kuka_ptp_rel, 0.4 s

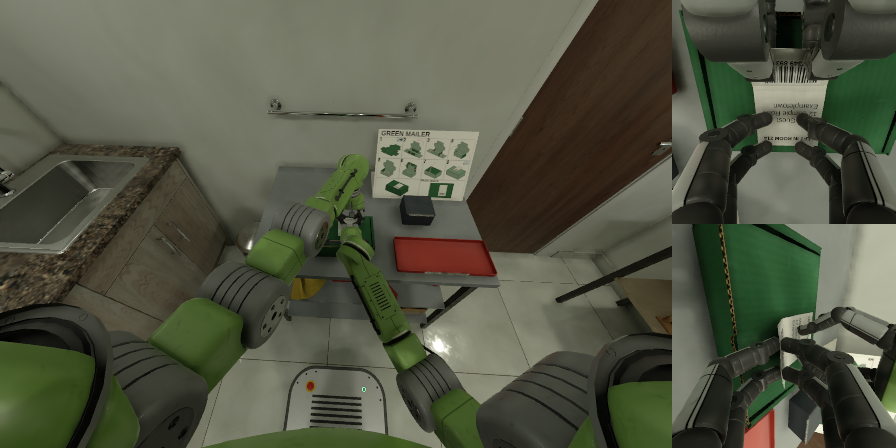R joints -28 -24 56 72 0 -72 48, 577 -22 903, 72 4 -69, 69 4 73, 0, tips 18 -10 144, 18 3 142, -18 4 142, -18 -9 144. L joints -21 58 12 14 32 -101 -37, 656 -23 891, 0 0 -100, -2 100 0, 25, tips 18 20 147, 18 -20 147, -18 -21 147, -18 21 146. Torso joints 731. Base. Camera 106 3 1571, 61 3 -79, 5 -100 0

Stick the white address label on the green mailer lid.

R: PTP_REL {A1 2.97, A2 2.59, A3 3.70, A4 -4.37, A5 12.61, A6 -10.61, A7 -5.33}
R: GRIP(1.1)
R: SET_thumb({thumb_x -0.1, thumb_y -7.0, thumb_z 3.7})
R: SET_index({index_x 0.0, index_y 9.2, index_z 4.5})
R: SET_middle({middle_x 0.0, middle_y 9.9, middle_z 5.6})
R: SET_ring({ring_x 0.0, ring_y -11.3, ring_z 5.4})
L: GRIP(29.7)
L: SET_index({index_x 0.0, index_y -0.9, index_z 0.0})
